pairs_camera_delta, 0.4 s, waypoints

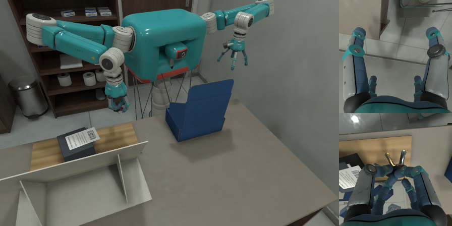R -213 -23 862, -6 76 65, 88 34 -32, 30, tips 0 -16 122, 7 0 116, 0 27 122, -3 0 115. L 341 -278 1125, -5 76 65, -98 -18 12, 126, tips 0 73 123, 72 0 123, 0 -73 123, -73 0 123. Base. Camera 1531, 6 -76 -65

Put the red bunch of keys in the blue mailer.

R: position x=+132 y=-43 z=+67 rotation rx=+0.5 ry=-1.8 rz=-1.4 grip=-15 thumb thumb_x=+0 thumb_y=+14 thumb_z=-8 index index_x=-4 index_y=+0 index_z=-2 middle middle_x=+0 middle_y=-21 middle_z=-9 ring ring_x=+4 ring_y=+0 ring_z=-3 | L: position x=+0 y=+0 z=+0 thumb thumb_x=+0 thumb_y=+0 thumb_z=+0 index index_x=+0 index_y=+0 index_z=+0 middle middle_x=+0 middle_y=-1 middle_z=+0 ring ring_x=+0 ring_y=+0 ring_z=+0
